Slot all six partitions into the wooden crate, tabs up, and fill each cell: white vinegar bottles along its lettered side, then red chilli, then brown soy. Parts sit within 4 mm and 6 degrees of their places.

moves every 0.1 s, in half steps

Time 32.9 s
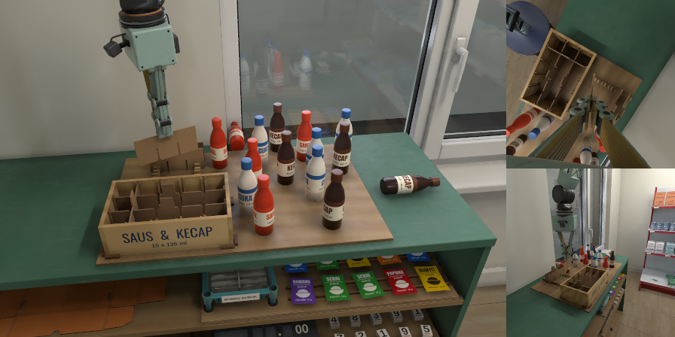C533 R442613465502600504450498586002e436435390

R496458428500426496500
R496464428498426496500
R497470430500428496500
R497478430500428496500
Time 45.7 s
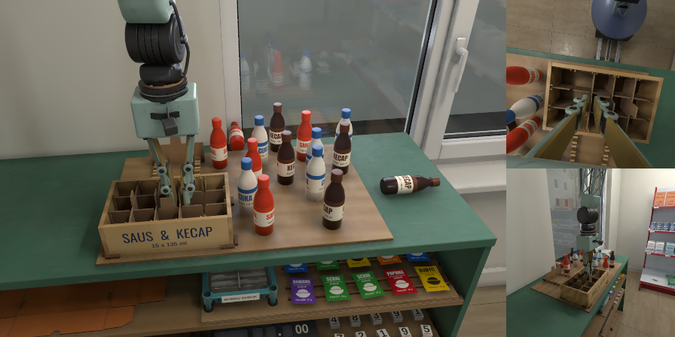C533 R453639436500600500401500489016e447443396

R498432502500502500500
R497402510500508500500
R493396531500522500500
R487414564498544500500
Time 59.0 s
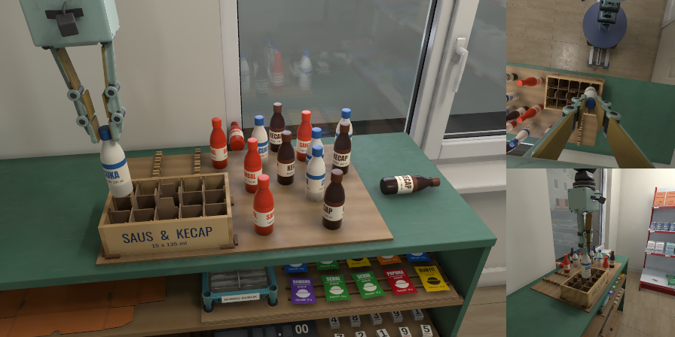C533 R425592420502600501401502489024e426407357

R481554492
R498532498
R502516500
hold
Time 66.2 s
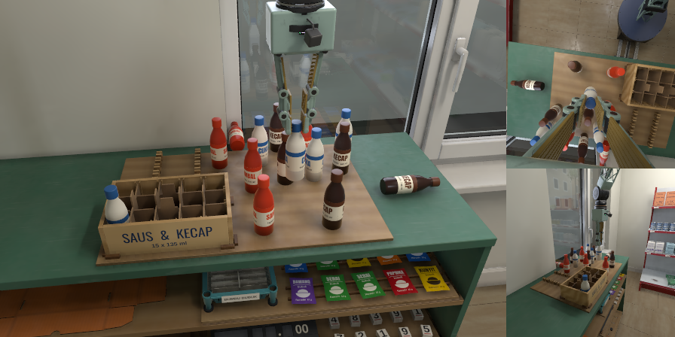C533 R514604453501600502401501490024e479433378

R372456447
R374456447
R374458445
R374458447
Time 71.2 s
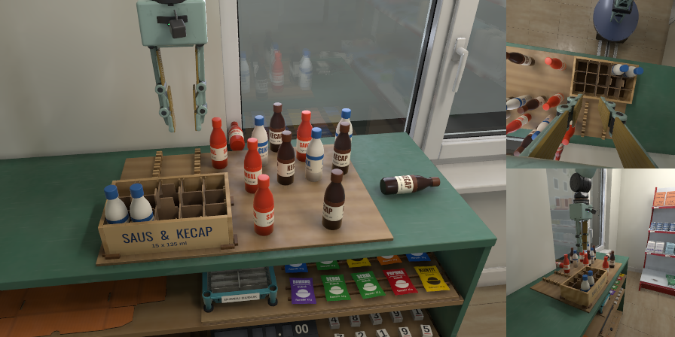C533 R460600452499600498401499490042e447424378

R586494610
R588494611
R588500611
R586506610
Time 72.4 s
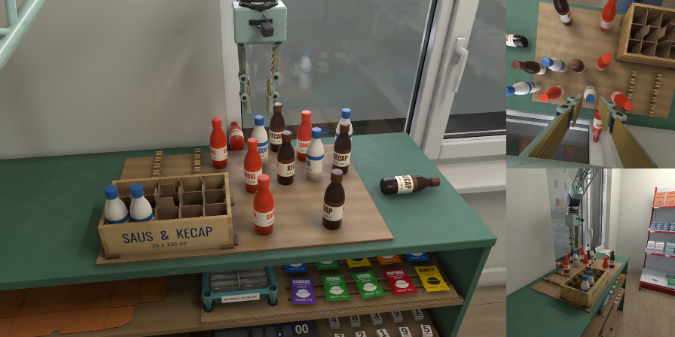C533 R497615500499600499401499490042e470465407

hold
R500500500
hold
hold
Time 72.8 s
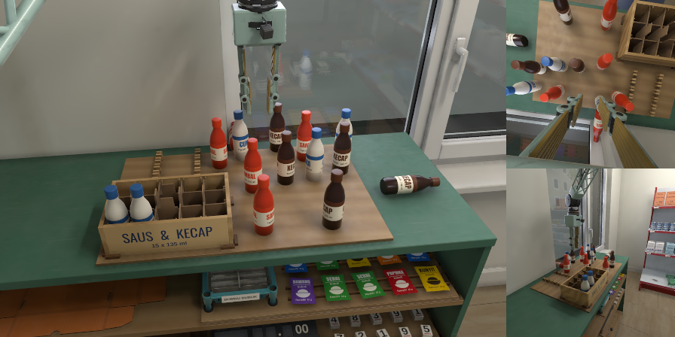C533 R497616500500600500401500490042e470464406

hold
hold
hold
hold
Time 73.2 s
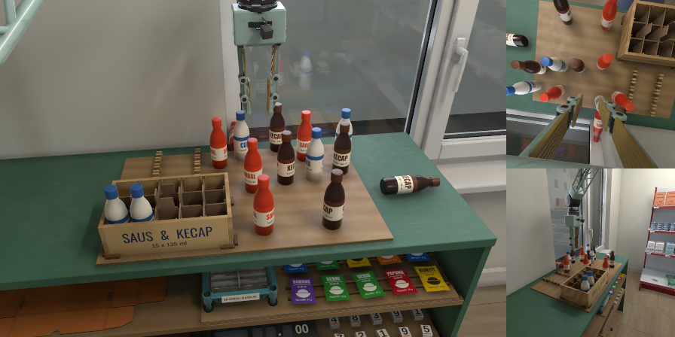C533 R497616500500600500401500490042e470464406

hold
hold
hold
R479492512
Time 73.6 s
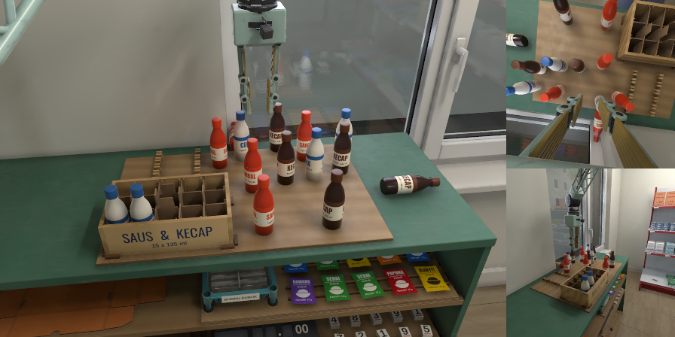C533 R497616500500600500401500490042e470464406

R458484524
R435478535
R430484540
R447504530
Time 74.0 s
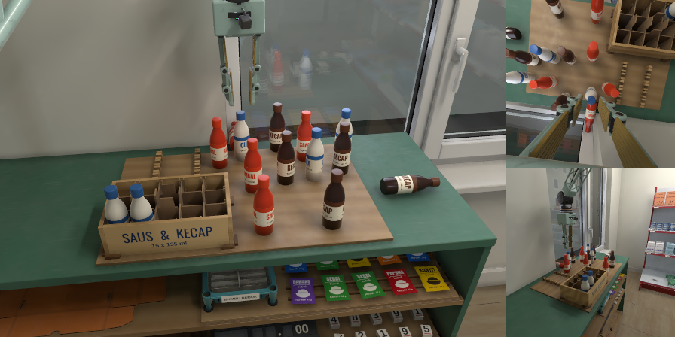C533 R484612507500600500401500489042e463465409

R474526517
R494528503
R500514500
R500500500
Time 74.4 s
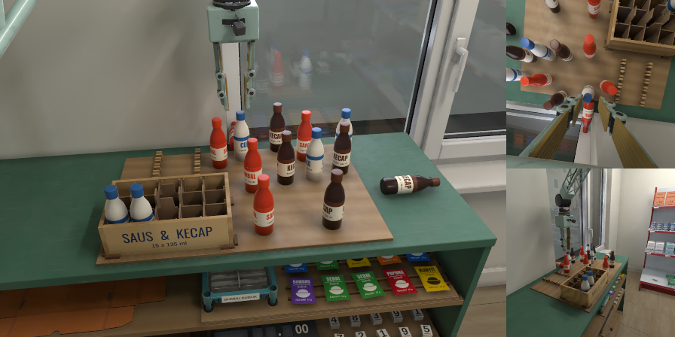C533 R483616508500600500401500490042e461468411

hold
hold
hold
R508516497
R516534496
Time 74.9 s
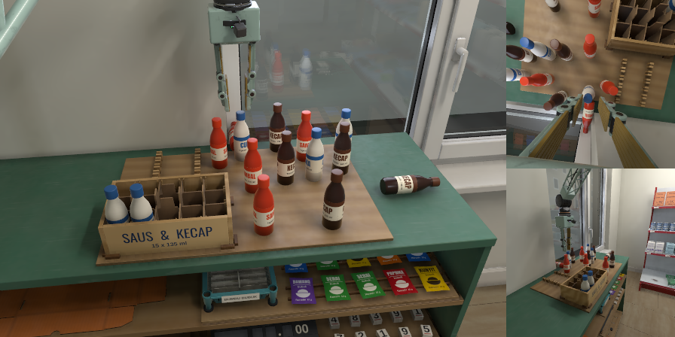C533 R483618508500600500401500489042e461469411

R514544497
R506540499500500500460
R500524500502500500460
R500510500502500500460
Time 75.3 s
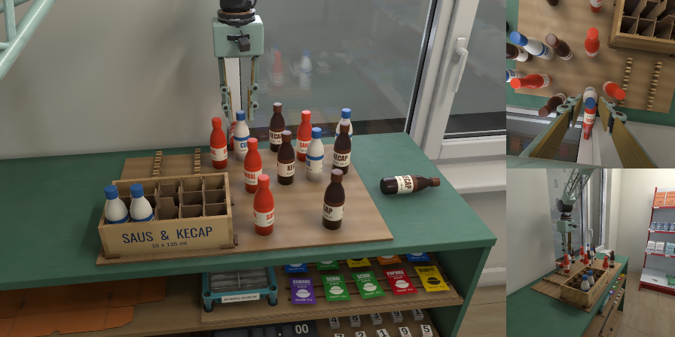C533 R485625508500600500401500490037e463473413

hold
R500498500500500500470
hold
R500496502
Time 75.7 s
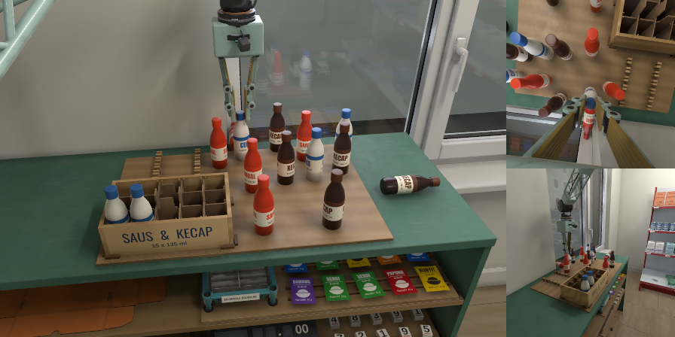C533 R485625508500600500401500490024e463473413

R500476500
R500448500
R500408498
R500380498
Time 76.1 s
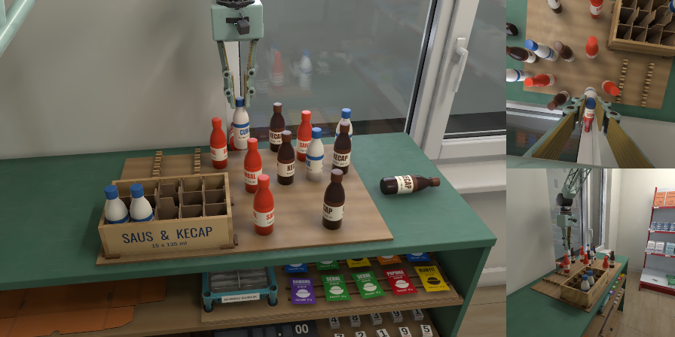C533 R485612508500600501401500490024e462467410

R497364494
R495362486
R481376458
R468394427
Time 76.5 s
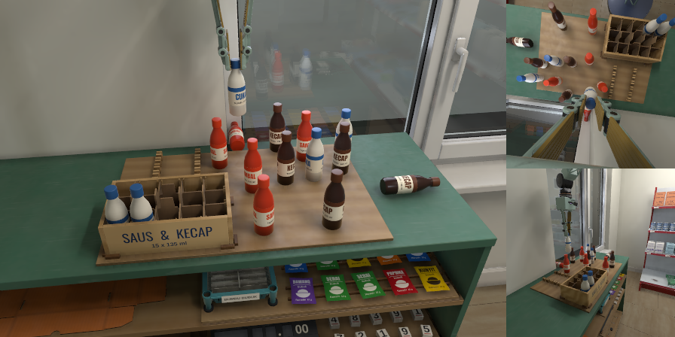C533 R482585502500600501401500490024e459450399

R457422400
R451444382
R446468373
R444482371
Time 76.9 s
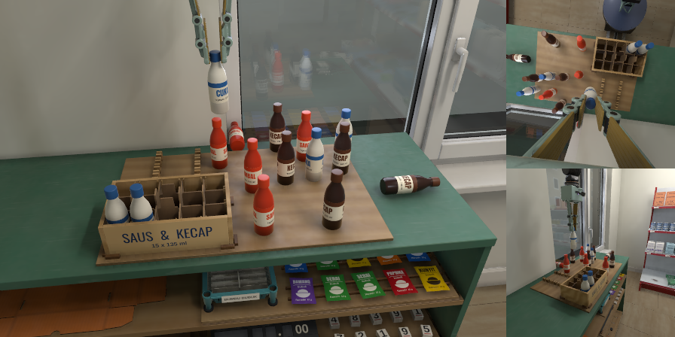C533 R472574477501600503401501490024e453427380

R444496371
R444502371
R444510369
R444516371
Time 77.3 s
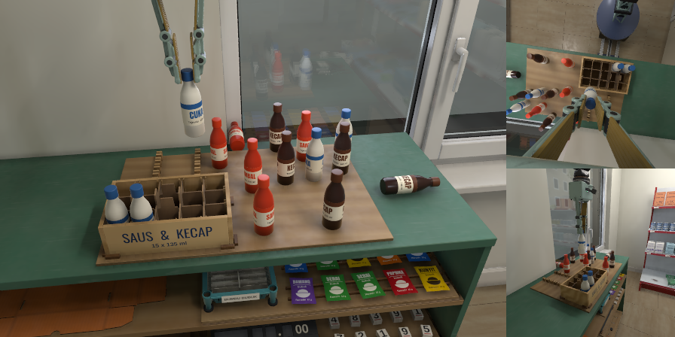C533 R460576450501600503401501490024e446413363

R446528373
R449538377
R455558394
R465572415
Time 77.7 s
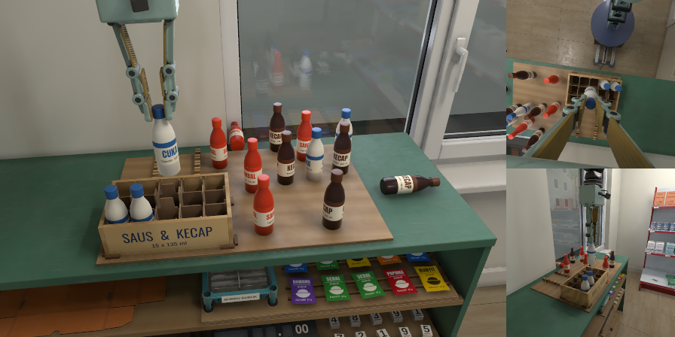C533 R450585426501600503401501490024e441406354

R481570452
R492554479
R498532496
R500514500
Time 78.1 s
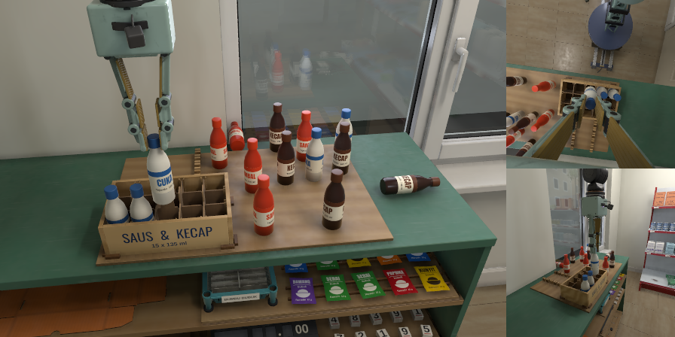C533 R448596422500600500401500489024e441410360

hold
hold
hold
R500516500
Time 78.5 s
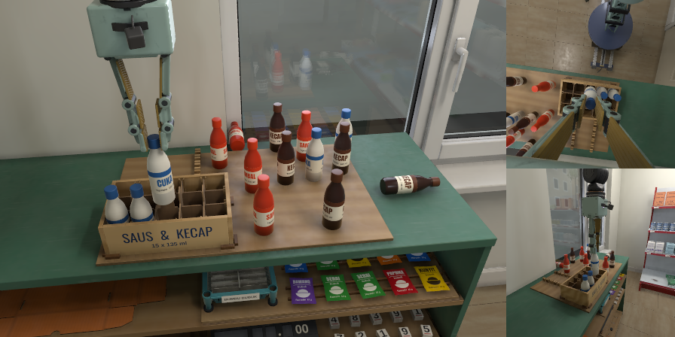C533 R448596422500600500401500490024e441410360

R500534500
R500546502502500500500
R500544500
R500548500
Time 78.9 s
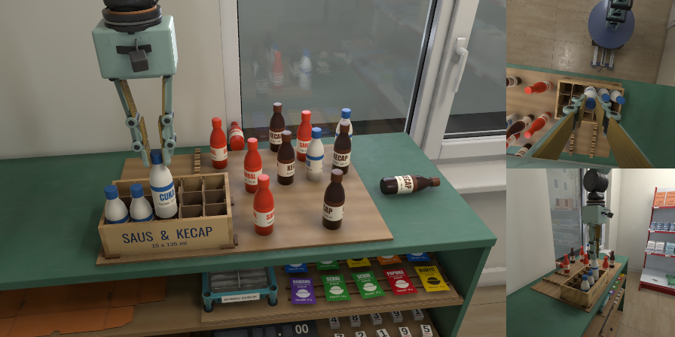C533 R448605422500600501401500490024e442415367

R500554500
R500562500
R500564500
R500558500
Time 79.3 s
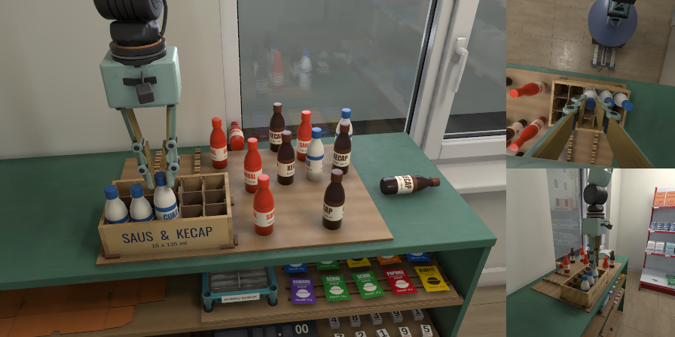C533 R448619422500600501401500490024e443423377

R500544498
R500524498
hold
hold
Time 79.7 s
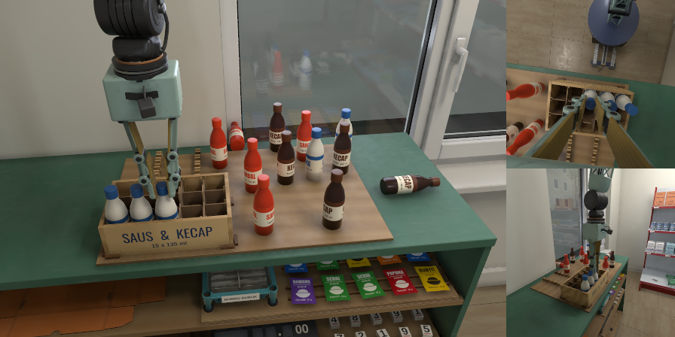C533 R448623422500600501401500490024e443427382

hold
R500500500
hold
hold
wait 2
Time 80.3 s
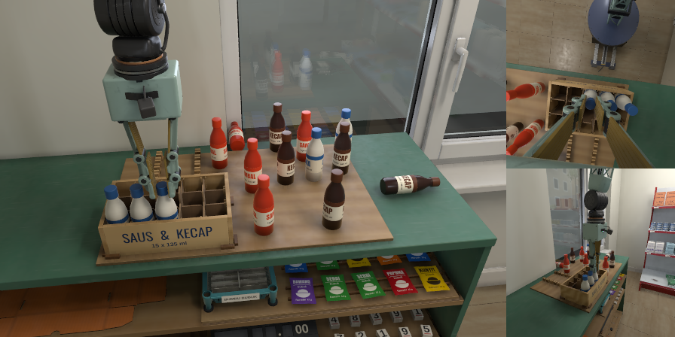C533 R448623422500600501401500490024e443427382

hold
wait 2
R500500500500500500510
R500500500500500500508
hold
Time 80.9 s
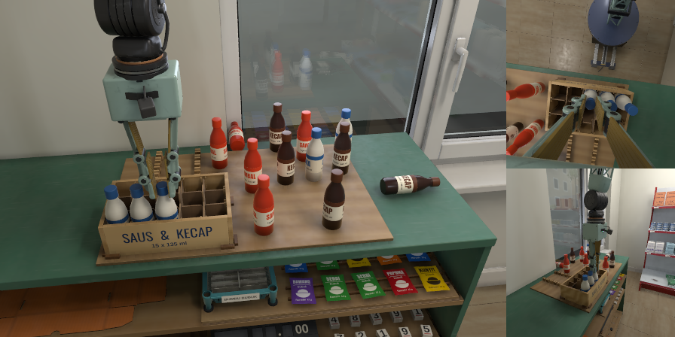C533 R448623422500600501401500490029e443427382

hold
hold
R500486500
R502464502
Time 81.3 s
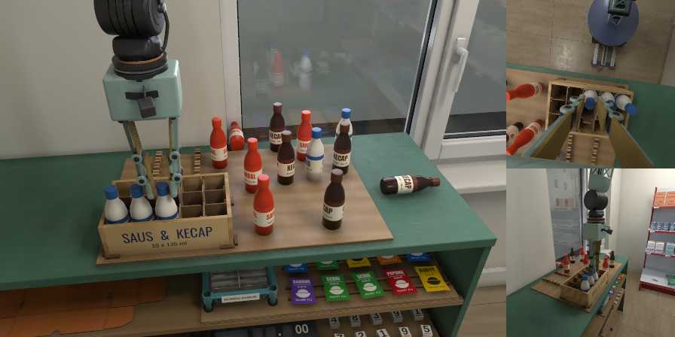C533 R448622422500600501401500490032e443426381

R511430509
R528402521500500500510
R554402537
R580428558
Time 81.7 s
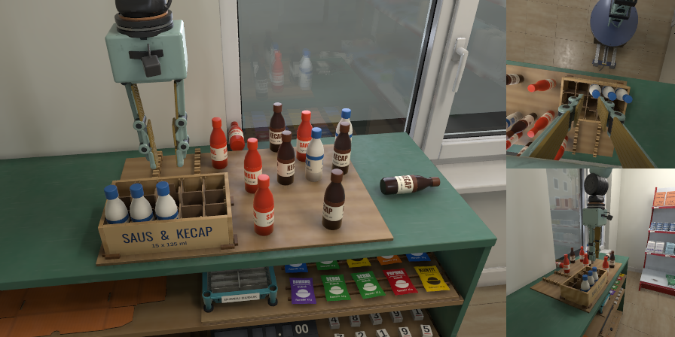C533 R454604426500600502401500489042e445416368

R602462574
R613484581
R619492584
R622492586500500498500
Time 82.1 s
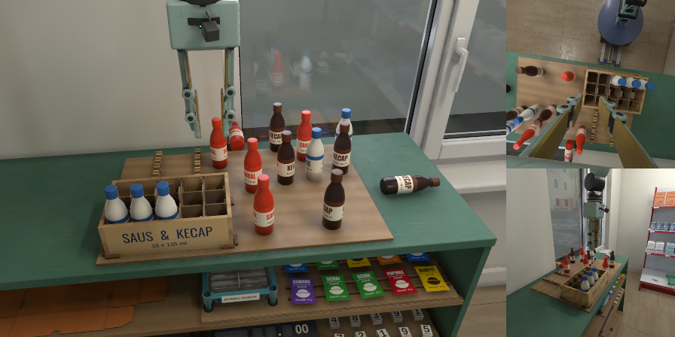C533 R476598442498600500401498489042e458421371

R621492584
R619494584
R620498586
R620504586
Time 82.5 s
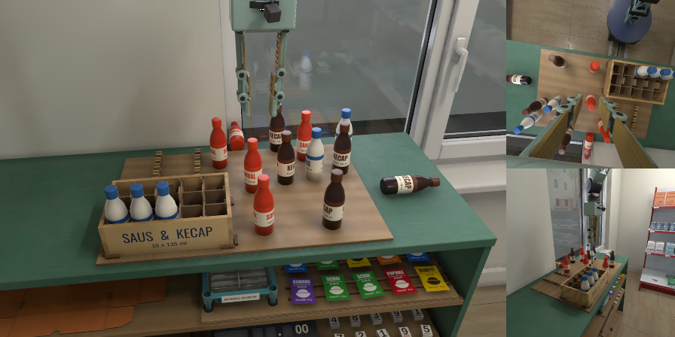C533 R501596459498600499401498489042e472432379

R619514584
R619528582
R606550573
R587572561
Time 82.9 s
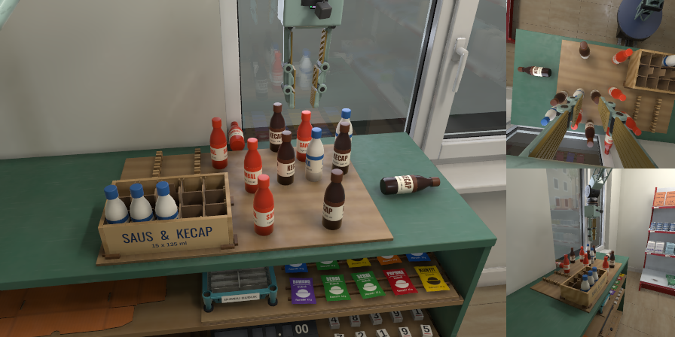C533 R525601475497600498401497489042e486449389

R557578542
R530568521
R511544505505500493500
R502522500
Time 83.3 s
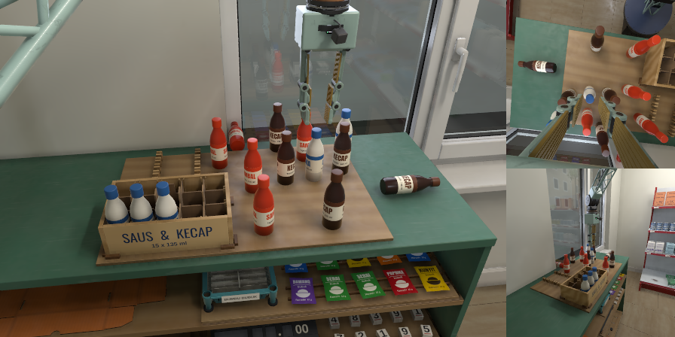C533 R533614481499600499401498489042e491461396

R498510500
hold
hold
R500504500
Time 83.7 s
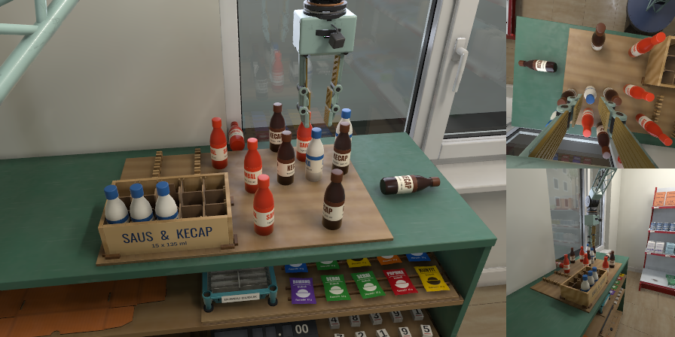C533 R532616481500600500401500489042e491461396

R500520500
R500538502
R502546502
R500538500500500500460
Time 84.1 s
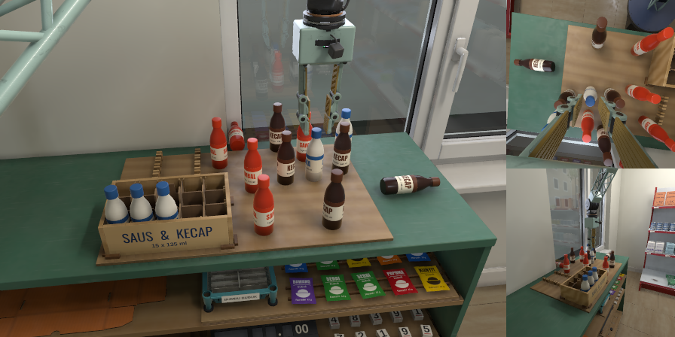C533 R533622481500600500401500489042e492465398

R500520500500502500460
R500506500502500500460
R500500500502500500460
hold
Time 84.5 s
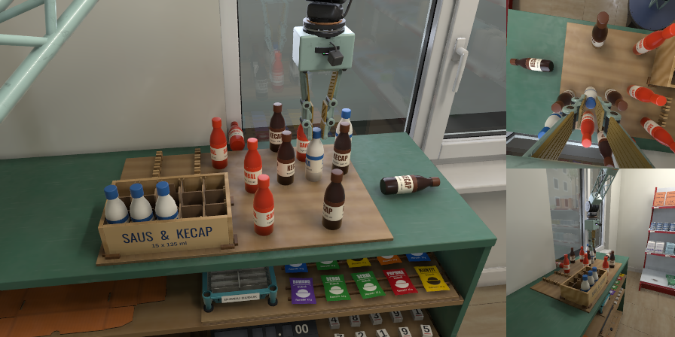C533 R533625481500600500401500489024e492466398

hold
R500496500
R500476500
R500448500
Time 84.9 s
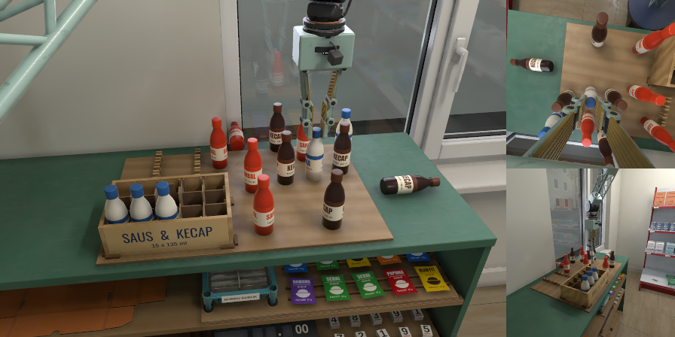C533 R533623481500600500401500490024e492465398

R500408500
R500378500
R495362494
R487362487
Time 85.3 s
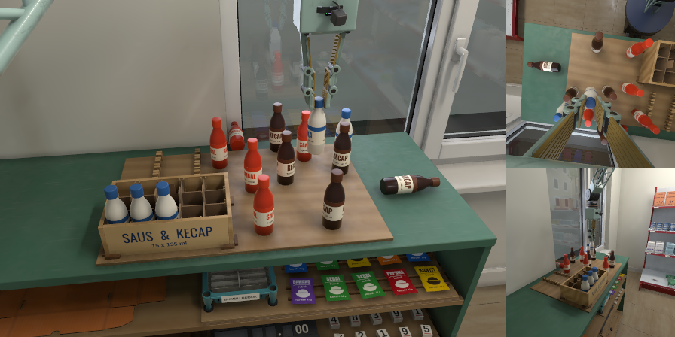C533 R532600481500600501401501490024e488452390

R463376470
R436396448
R412424429
R399450418
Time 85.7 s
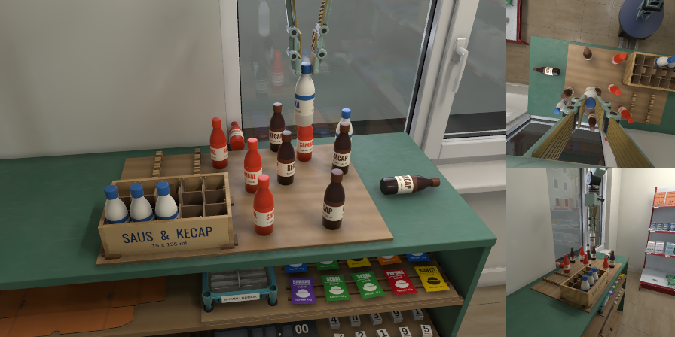C533 R520578471501600503401501490024e478432377

R392474413
R390488411
R388498409
R388506409
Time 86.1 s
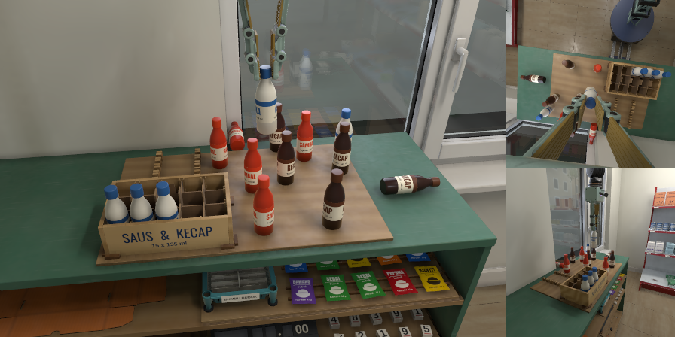C533 R498575453502600503401502490024e464417364

R390516409
R392524411
R394536413
R399548416
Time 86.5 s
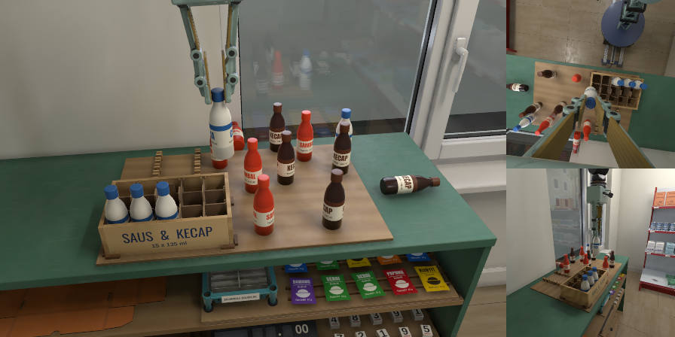C533 R475580435502600503401502490024e453409356

R416568430
R436584448
R463578470
R485558488
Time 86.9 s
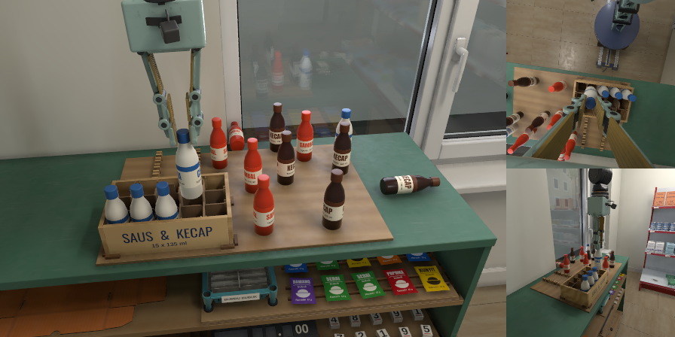C533 R461596424501600501401501490024e448411361

R498532496
R502514500
R500502498
hold
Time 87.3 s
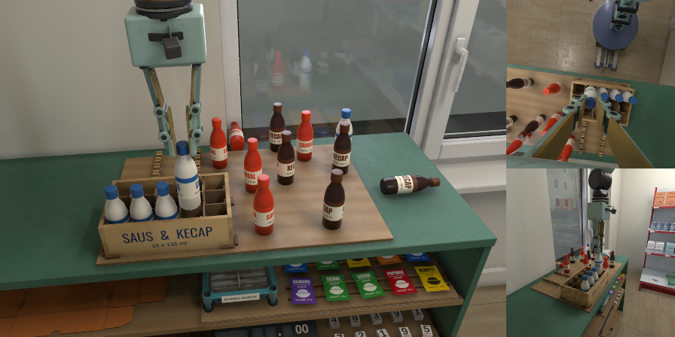C533 R461600423500600500401500490024e449414364

hold
hold
R500516502
R498534502
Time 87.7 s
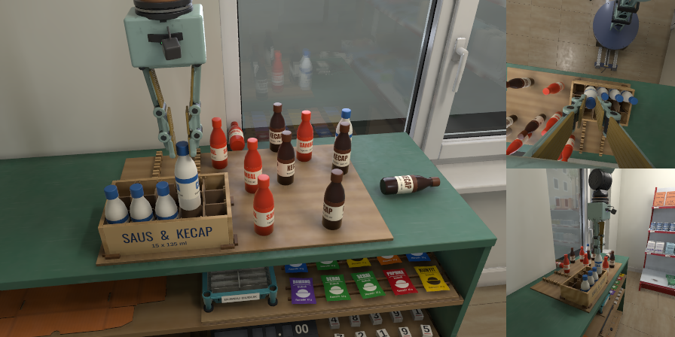C533 R461601423500600500401500490024e449414365

R498550502
R500552500
R500562500
R500568500
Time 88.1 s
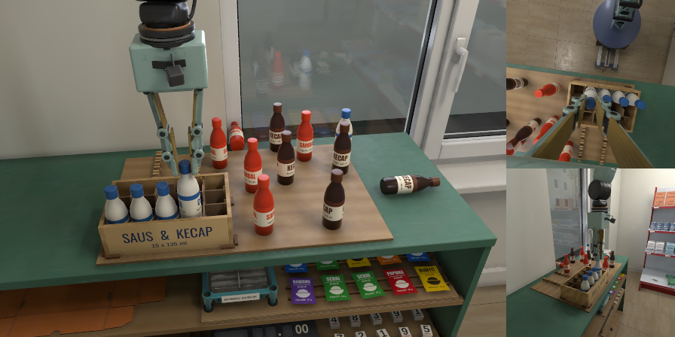C533 R460613423500600500401500490024e451421374

R500562500
R500546500
R500524498
hold
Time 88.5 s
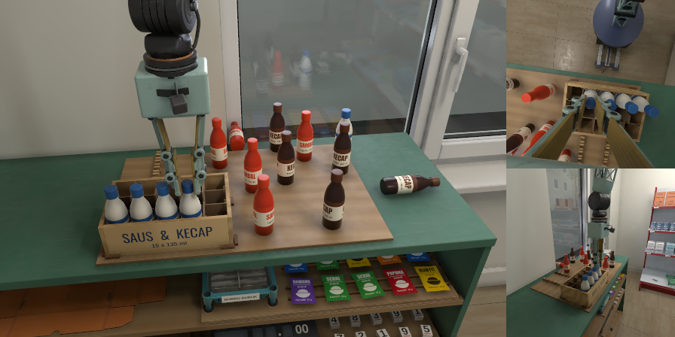C533 R460623424500600500401500490024e452428381

hold
R500502500
R500500500
hold
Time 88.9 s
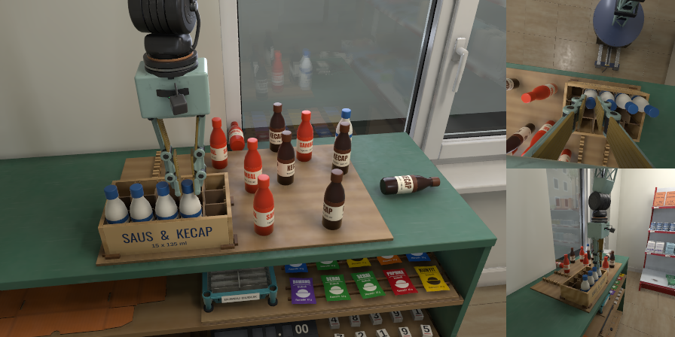C533 R460623424500600500401500490024e452428381

hold
hold
hold
hold
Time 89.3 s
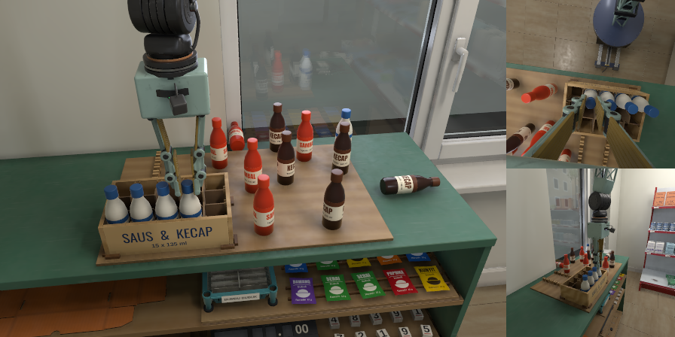C533 R460623423500600501401500490024e452428381

hold
hold
R500500500500500500510
R500500500500500500508
hold
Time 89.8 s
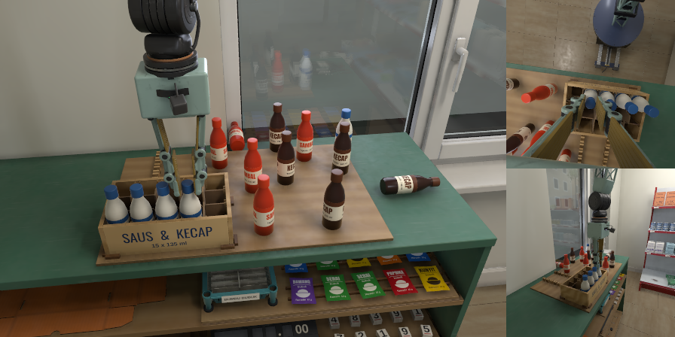C533 R460623423500600500401500490032e452428381

hold
hold
R500486500
R502466502
R511434509
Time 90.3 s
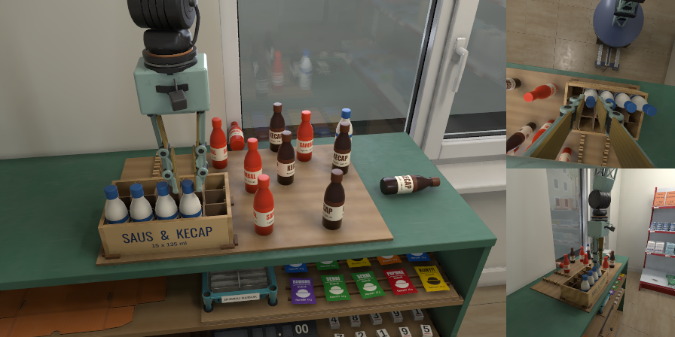C533 R461620424500600501401500490032e452426379

R522408520500500500510
R542406540
R565428560
R587462579
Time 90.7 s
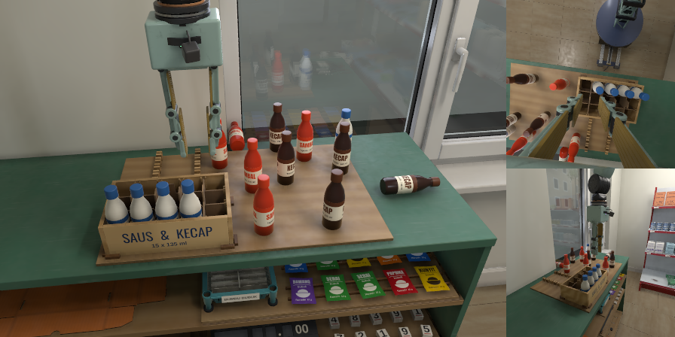C533 R469602431500600501401500489042e454418369

R600484588498500500500
R604494594
R605500596
R604498594
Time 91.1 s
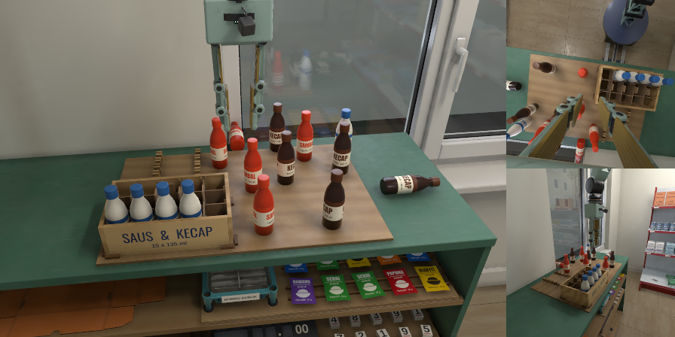C533 R490599450498600499401498489042e466427376

R604498594
R604498594
R604500594
R606500593
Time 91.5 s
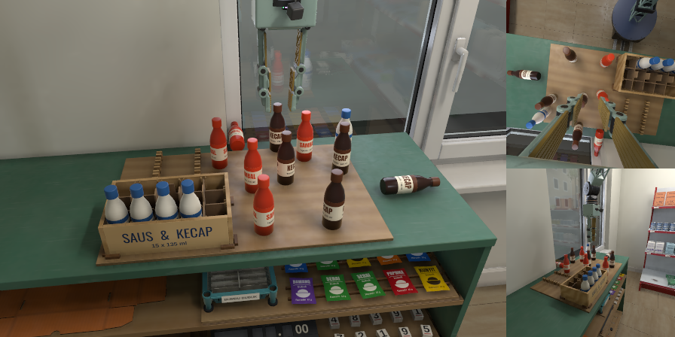C533 R512598469498600498401498489042e478440385

R606500593
R605504596
R604510594
R600518590
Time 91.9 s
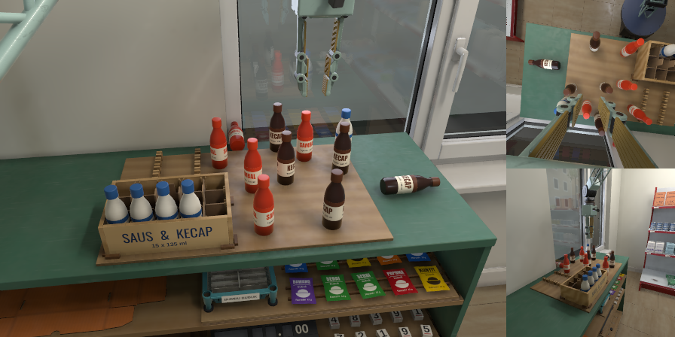C533 R533598488498600498401498489042e490459395

R595526585
R585538578
R572556569
R558568554
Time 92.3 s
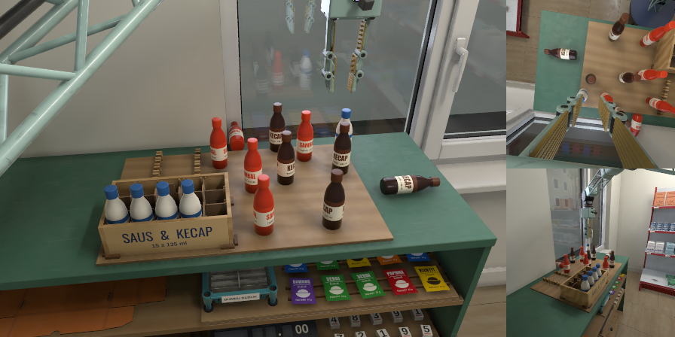C533 R551604503498600498401498489042e500485405

R538566532
R516554514
R503530506
R500516504
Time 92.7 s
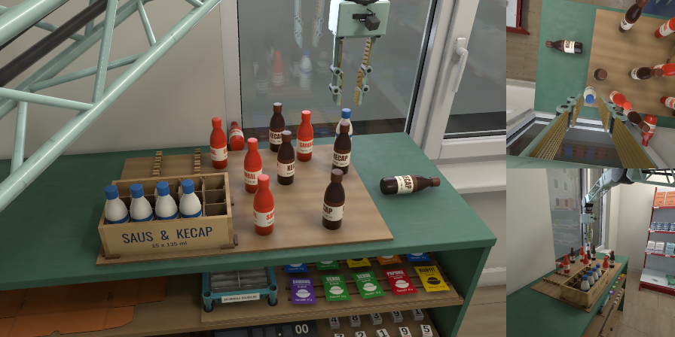C533 R556615508499600499401499489042e503498408

hold
hold
R500504500
R500518502
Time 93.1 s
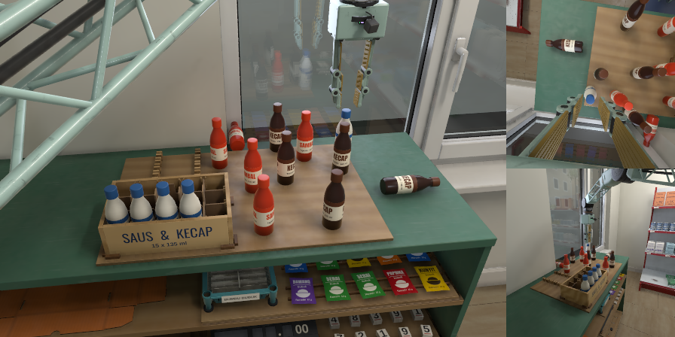C533 R556616508500600500401500489042e503497408

R500536504
R500544502
R500540500500500500460
R500522500500500498460
